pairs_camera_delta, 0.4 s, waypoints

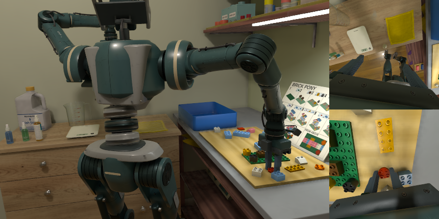R 392 215 958, 4 97 22, 37 19 -91, 31. L -279 -253 1424, 4 97 23, 95 3 -32, 110. Base. Camera 465, -4 -97 -23

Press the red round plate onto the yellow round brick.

R: position x=+0 y=-12 z=-3 rotation rx=-0.1 ry=+0.0 rz=+0.0 grip=-31 | base forward=+0 left=+0 turn_left=+0.0
